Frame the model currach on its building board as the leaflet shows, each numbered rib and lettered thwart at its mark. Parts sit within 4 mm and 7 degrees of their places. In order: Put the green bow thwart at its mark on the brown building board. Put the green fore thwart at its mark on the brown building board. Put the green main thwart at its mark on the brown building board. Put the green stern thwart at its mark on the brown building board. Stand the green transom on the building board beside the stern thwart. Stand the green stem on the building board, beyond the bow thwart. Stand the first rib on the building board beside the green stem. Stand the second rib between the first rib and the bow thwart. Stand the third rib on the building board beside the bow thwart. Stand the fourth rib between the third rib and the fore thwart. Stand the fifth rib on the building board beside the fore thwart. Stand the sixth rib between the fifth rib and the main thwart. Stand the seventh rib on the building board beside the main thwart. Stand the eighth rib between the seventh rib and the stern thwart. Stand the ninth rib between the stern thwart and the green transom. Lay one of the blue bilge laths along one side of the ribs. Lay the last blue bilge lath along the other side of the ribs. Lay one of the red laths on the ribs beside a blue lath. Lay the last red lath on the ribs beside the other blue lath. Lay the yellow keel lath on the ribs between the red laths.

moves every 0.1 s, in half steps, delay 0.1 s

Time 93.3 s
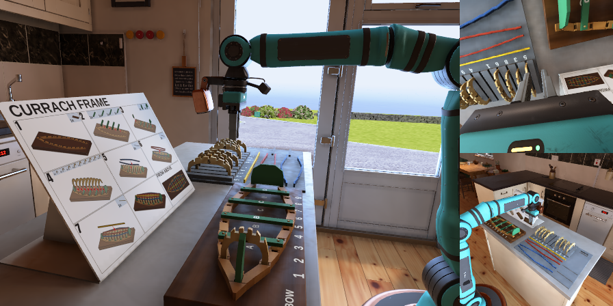C513 R504542470500600499479499402021

R496514636
R496514636
R496514636
R496514636
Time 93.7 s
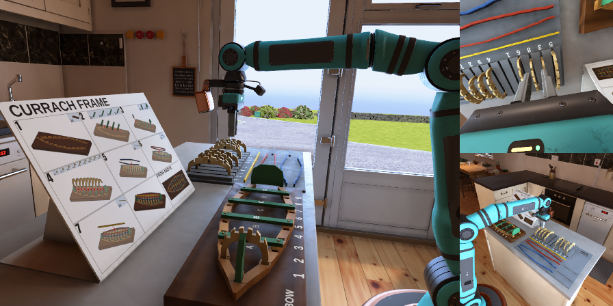C513 R504544494500600499479499402021

R496514636
R497516633
R497518633
R497520630
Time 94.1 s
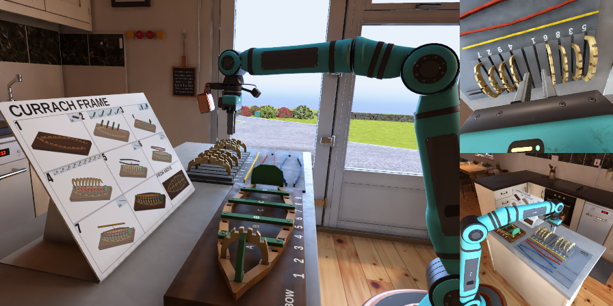C513 R503547518500600500479499402021

R497522626
R496524617
R496524598
R499524575
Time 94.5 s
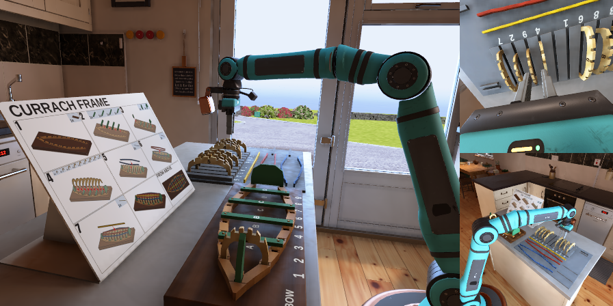C513 R502551540500600500479500402021

R500520547
R502514522
hold
hold
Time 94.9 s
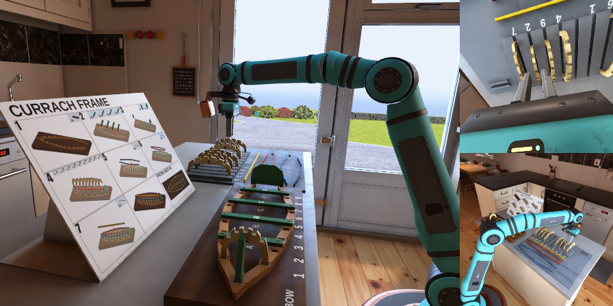C513 R502555551500600500479500402021

R502498499500500500500
hold
hold
hold
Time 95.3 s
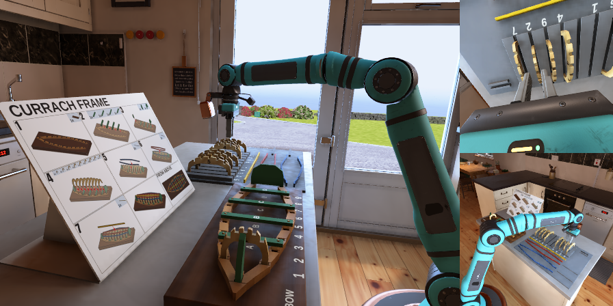C513 R502556551500600500479500402021

hold
R500496496
R500496493
hold
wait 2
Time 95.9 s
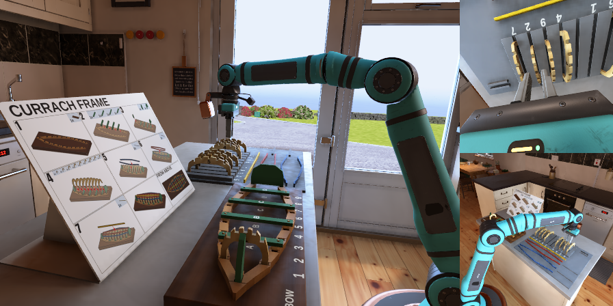C513 R502556551500600500479500402021

R501512497
R501528497
R501538497
R502536496
R503524498
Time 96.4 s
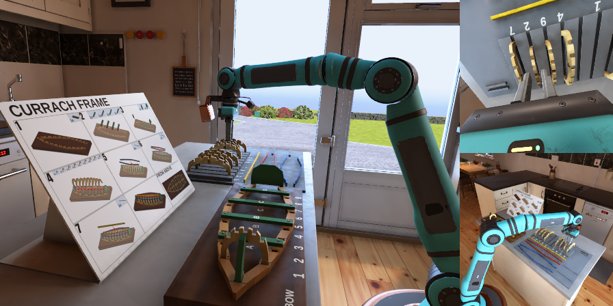C513 R502560551500600500479500402021

R503512498
R502504499
hold
R501498497500500500479
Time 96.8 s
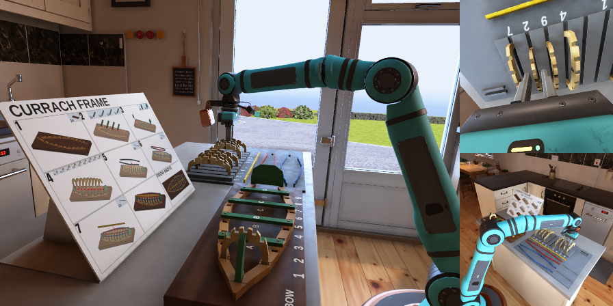C513 R502564551500600500479500402021

hold
hold
hold
hold
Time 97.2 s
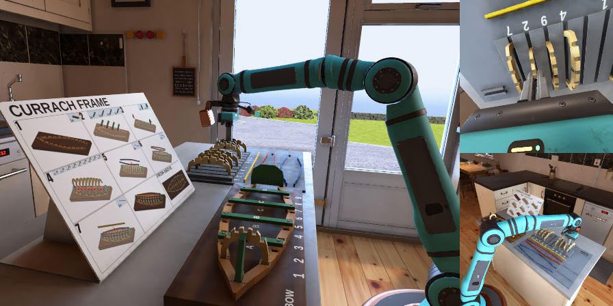C513 R502564551500600500479500402005

hold
R502472499
R502444496
R503412482
R504396465
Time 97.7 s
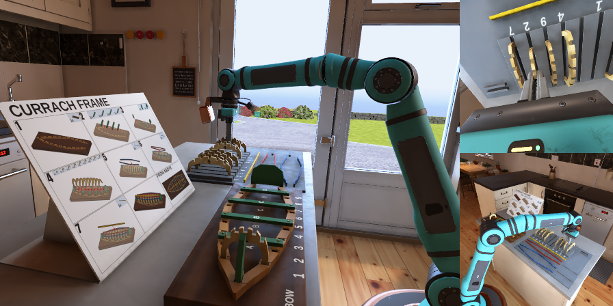C513 R502558551500600500479500402005

R504398437
R505410413
R507430393
R509446380
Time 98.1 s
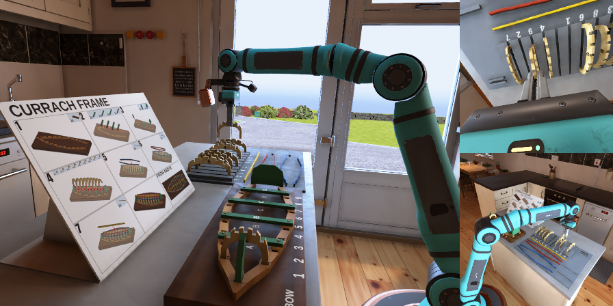C513 R502542539500600500479500402005

R508460374
R508470371
R507478369
R509484368
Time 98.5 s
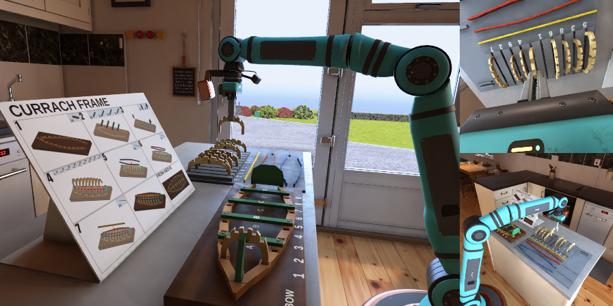C513 R503535518500600500479500402005

R508490367
R508492367
R509496368
R509498368
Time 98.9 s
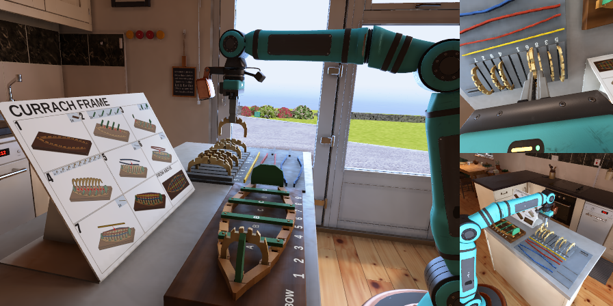C513 R504534494500600500479500402005

R509500368
R509502368
R509504368
R509506368
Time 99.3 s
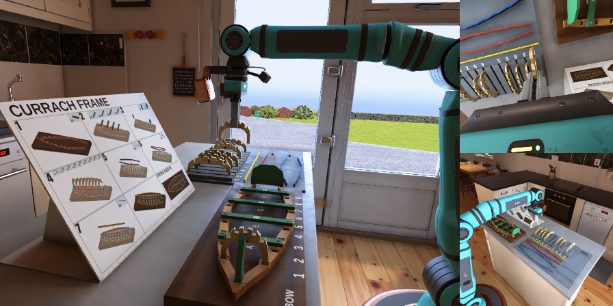C513 R505534471500600500479500402005

R507508369
R507508369
R507510369
R509510368
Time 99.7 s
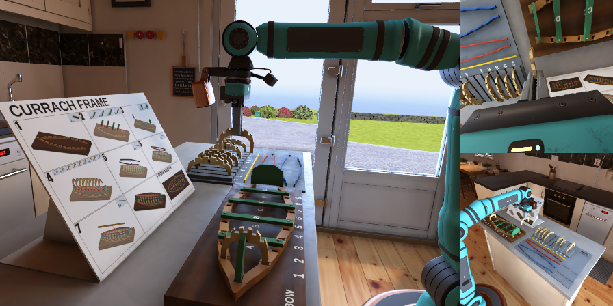C513 R506536448500600500479500402005

R509510368
R508510371
R508512371
R508514371
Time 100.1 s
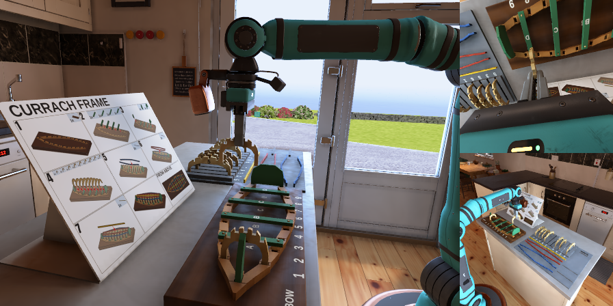C513 R507538425500600500479500402005

R508514371
R508516371
R508516371
R507518369
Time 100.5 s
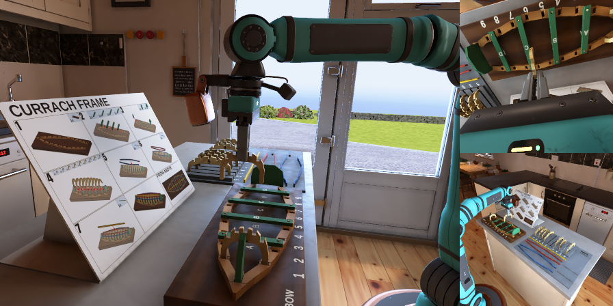C513 R508541402500600500479500402005

R508522371
R508524374
R507528381
R506530391
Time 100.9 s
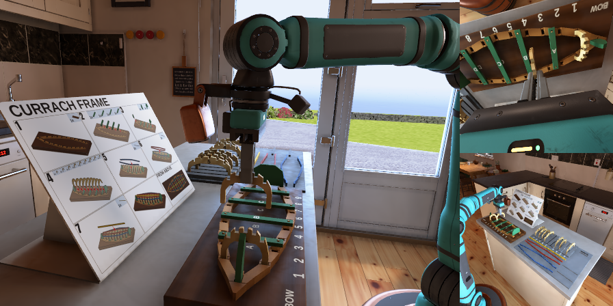C513 R509546380500600500479500402005

R505534413
R504534437
R503526463
R501518483
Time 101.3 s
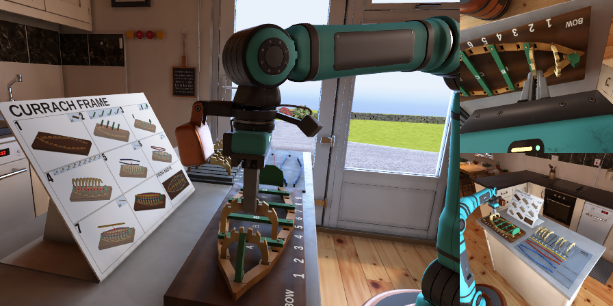C513 R510552365500600500479500402005

R501508495500500500500
hold
hold
hold
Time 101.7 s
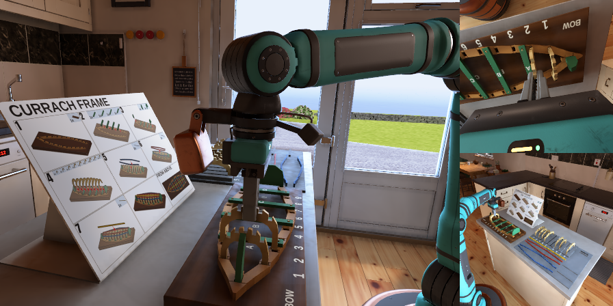C513 R509554363500600500479500402005

hold
hold
R503498505
hold
R503498505
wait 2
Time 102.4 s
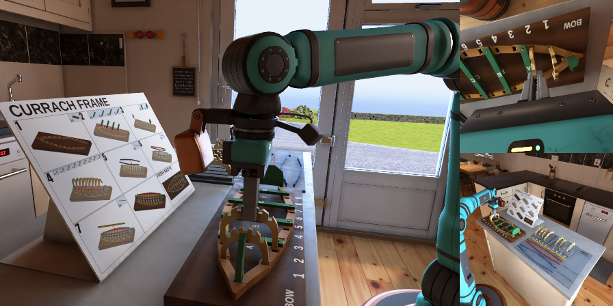C513 R510554364500600500479500402005

R501500502
R501504502
R501508502
R504510502
R504510502
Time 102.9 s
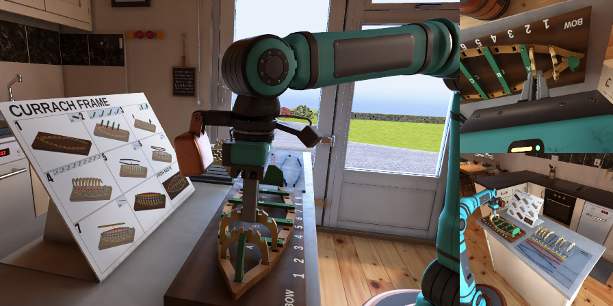C513 R509555364500600500479500402005

R503510501
R501514502
R501514502
R501508502
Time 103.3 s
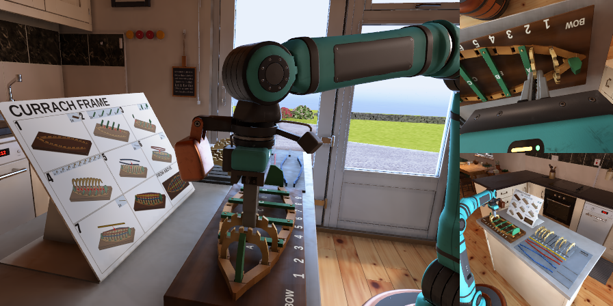C513 R510557364500600500479500402005

hold
hold
R501498502500500500510
R501498502500500500507
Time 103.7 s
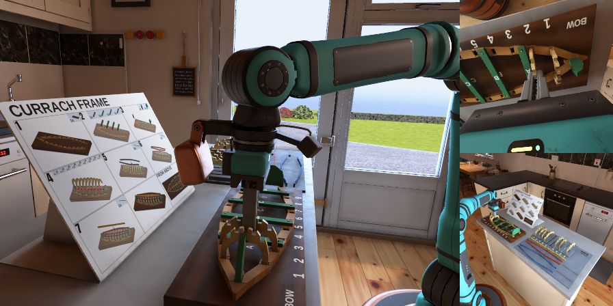C513 R510558364500600500479500402005

hold
R504496502
hold
hold
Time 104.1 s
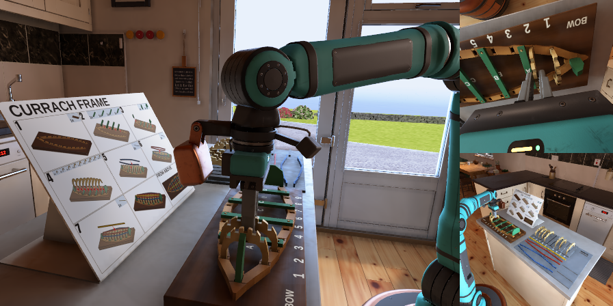C513 R509559364500600500479500402012

hold
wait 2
R503470501
R502442503
R500410512
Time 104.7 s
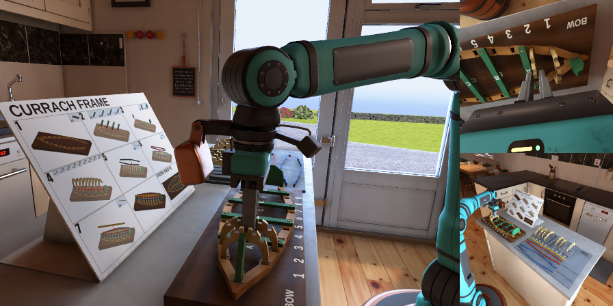C513 R510558364500600500479500402012

R498396527500500500509
R492398556
R486412585
R482430609
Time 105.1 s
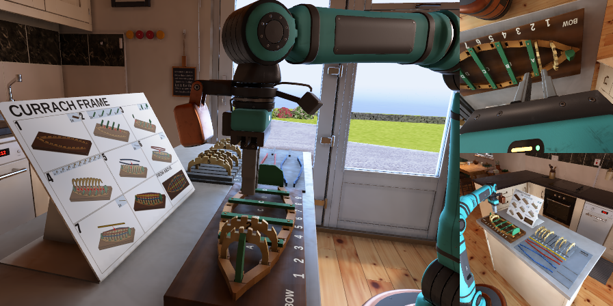C513 R509541368500600500479500402021

R482442621
R481454626
R480460629
R479466632
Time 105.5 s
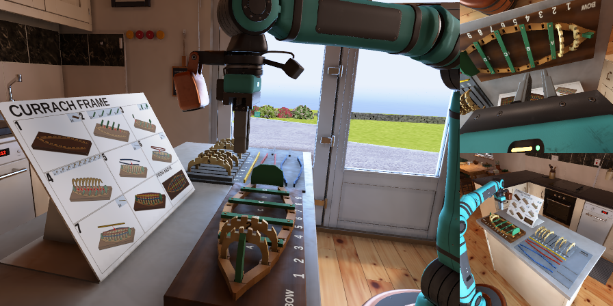C513 R505531388500600500479500402021

R479470632
R479472632
R478474633
R478478633
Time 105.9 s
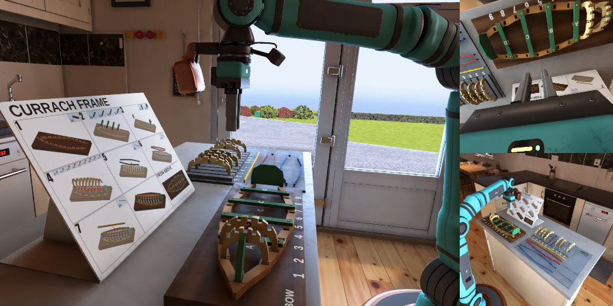C513 R502525411500600500479500402021

R478480633
R479482635
R479486635
R479494635
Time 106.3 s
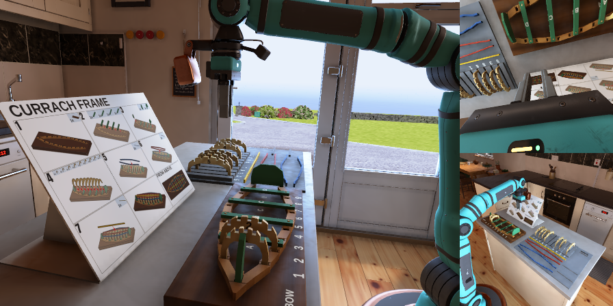C513 R498522434500600500479500402021

R478502633
R478512633
R478520630
R479538627
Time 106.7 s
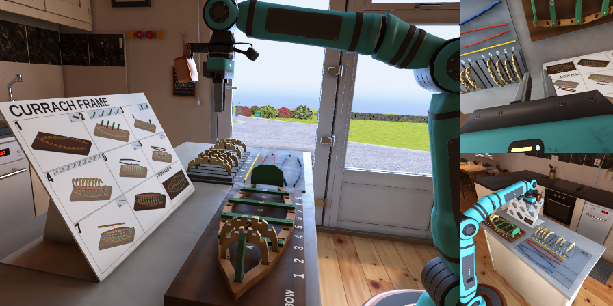C513 R494522457500600500479500402021

R481552619
R483572606
R485588591
R489602567
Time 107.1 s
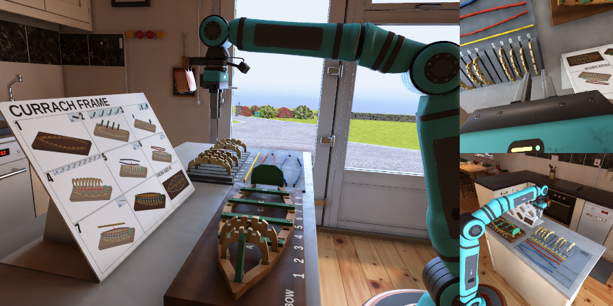C513 R490530479500600500479500402021

R494604548
R497590525
R499568514
R500546504
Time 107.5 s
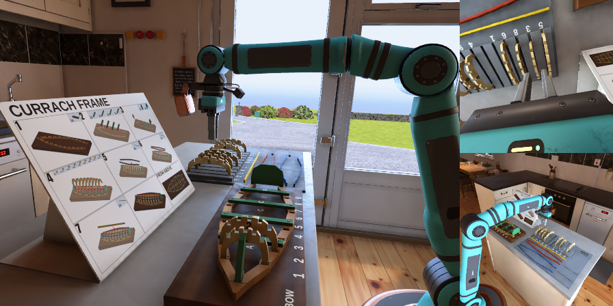C513 R488548489500600500479500402021

R501532502
R502518499
R502508499
hold
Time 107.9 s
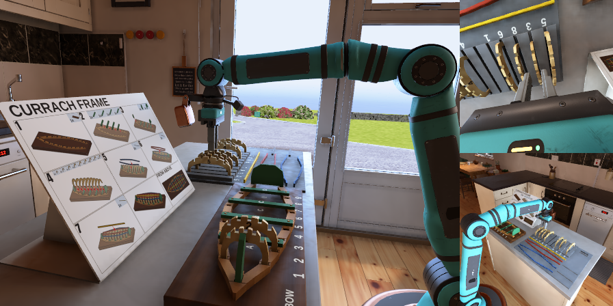C513 R488555490500600500479500402021

hold
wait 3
R502496496
R501496495
hold
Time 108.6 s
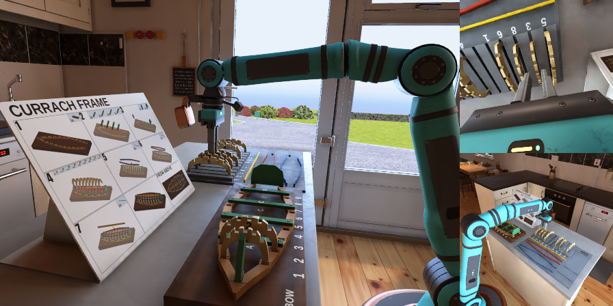C513 R488556490500600500479500402021

hold
R502498499
hold
R502500499
R502514499
R502528499
